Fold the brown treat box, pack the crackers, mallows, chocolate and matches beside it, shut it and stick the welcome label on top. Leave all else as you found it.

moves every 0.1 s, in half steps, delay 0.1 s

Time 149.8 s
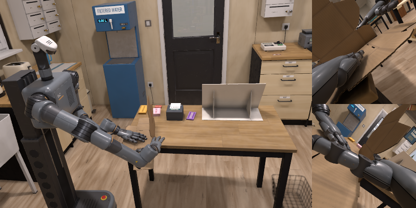C526 R479732548508593537520463591096t624502533i533643596m506652601r478644597e408645486 L440742587527596497404528509028t558396574i533358597m506347601r478356598e335696648

R519530430500530500500 Lr501506506
R508520450500522500500
R504508483 Li499504504
Lr501505505
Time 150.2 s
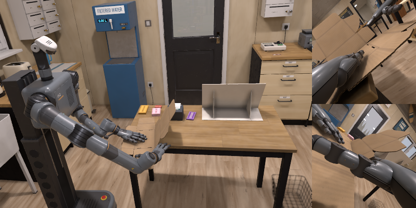C526 R484736537514593534537463585096t624502533i533643596m506652601r478644597e404648481 L440741587527596497404528509028t558396574i533358597m506347601r478357598e335696648

R504504501
hold
R501504493 L494528501
R491500467497508500500 L496504502r501506506
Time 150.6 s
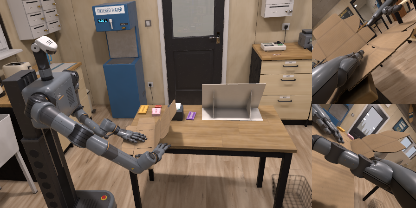C526 R484736537515593534537463585096t624502533i533643596m506652601r478644597e404648481 L440742587527596497404528510028t558396574i533358597m506347601r478356597e335696648

R476496441496516502500e468468439 L496480505i499503504m500518516
R447492445496516502500 L496474505i500502502r501505505
R421488470499512502500 L497476503501502514500i500498498m500514511r500499499
R405488499499508502500 L504472508503502521500i500497496m500511508r500495496
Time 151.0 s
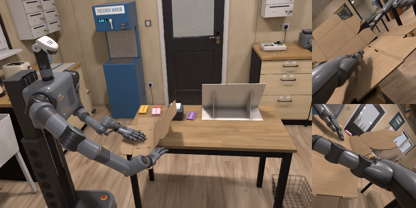C526 R479735527517594531545465582096t624502533i533643596m506652601r478644597e397643470 L439737588522597498403522511022t558396574i533361601m506356610r479362603e336695650

R402492517 L511464515506504531500r499495495
R401496525 L517462517506504536500m500503502r500496496
R401500522504494498500 L518460515505504535500i500499499m500498499
R399506512508484496500 L515456513506504534500m500490492
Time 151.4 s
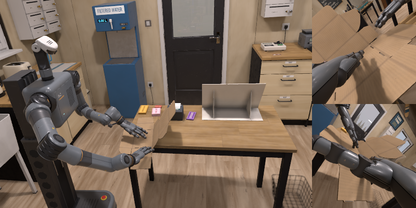C526 R455733530518594530548465581096t624502533i533643596m506652601r478644597e381642456 L441729591500600501401500513018t558396574i533358597m506365617r478357598e346696650

R399514502511476496500 L513458513506504534500m500488490
R399518499511472496500 L515458513506504534500m500490491
R399520499513470497500 L517462514506504531500m500491492
R401522500513470497500e485494493 L513466513504502527500
